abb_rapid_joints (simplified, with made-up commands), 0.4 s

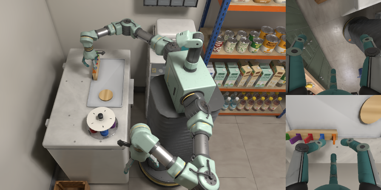R joints 90 57 -91 78 -125 109 117, 536 -437 148, 0 1 -100, 66 76 0, 47, tips 0 -31 147, 27 15 147, -27 16 146. L joints 121 72 -99 122 -117 129 -85, 359 360 290, 0 0 -100, 0 -100 0, 142, tips 0 82 147, 71 -41 147, -71 -41 147. Torso joints 412. Base. Camera 456 731 1275, -15 -59 -79, -98 21 3
T_ROB_R: MoveAbsJ [90.3,57.3,-90.5,78.1,-124.6,109.1,116.6], v10, fine, tool0;
T_ROB_R: g_MoveTo 46.7;
T_ROB_R: Set_thumb [0.0,-31.3,146.7];
T_ROB_R: Set_index [27.2,15.1,146.6];
T_ROB_R: Set_middle [-27.2,16.3,146.2];
T_ROB_L: MoveAbsJ [121.2,71.7,-98.6,121.8,-116.6,128.5,-84.5], v10, fine, tool0;
T_ROB_L: g_MoveTo 142.1;
T_ROB_L: Set_thumb [0.0,82.0,146.6];
T_ROB_L: Set_index [71.1,-41.0,146.5];
T_ROB_L: Set_middle [-71.1,-41.0,146.5];
Set_torso [412.2];
Set_base [0.0,0.0,0.0];

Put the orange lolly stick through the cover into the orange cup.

T_ROB_R: MoveAbsJ [89.3,57.3,-90.3,78.2,-124.7,108.1,117.2], v20, fine, tool0;
T_ROB_R: g_MoveTo 47.1;
T_ROB_R: Set_thumb [0.0,-31.1,146.7];
T_ROB_R: Set_index [27.3,14.8,146.5];
T_ROB_R: Set_middle [-27.4,16.3,146.3];
Set_base [0.1,0.0,0.0];
